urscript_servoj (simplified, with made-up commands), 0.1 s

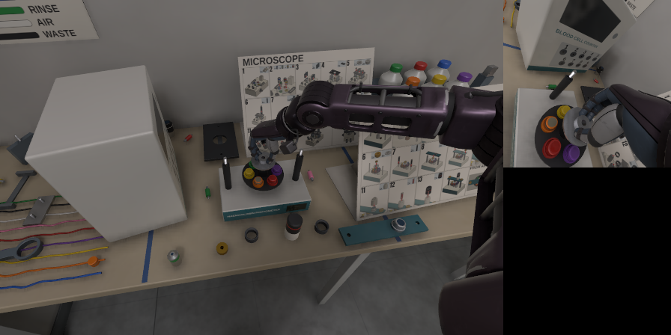R joints 99 53 -106 108 81 -44 17, 517 -129 153, 0 0 -100, 74 67 0, 17, tips 13 24 104, 20 53 105, 6 54 105, -8 34 48, -18 34 43. Torso joints 643. Base. Head -12 48. Camera 128 -19 563, 65 -14 -74, -21 -98 0
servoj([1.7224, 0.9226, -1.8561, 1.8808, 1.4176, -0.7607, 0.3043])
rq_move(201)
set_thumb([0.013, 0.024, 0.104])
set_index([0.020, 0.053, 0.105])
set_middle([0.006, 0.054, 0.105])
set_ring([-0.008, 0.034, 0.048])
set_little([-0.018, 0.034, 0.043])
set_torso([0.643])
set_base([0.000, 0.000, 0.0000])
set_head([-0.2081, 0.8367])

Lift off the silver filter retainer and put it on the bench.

servoj([1.7375, 0.9242, -1.8463, 1.8819, 1.4390, -0.7785, 0.2967])
rq_move(247)
set_thumb([0.014, 0.035, 0.101])
set_index([0.019, 0.046, 0.104])
set_middle([0.005, 0.050, 0.103])
set_ring([-0.008, 0.035, 0.048])
set_base([0.000, 0.000, -0.0001])
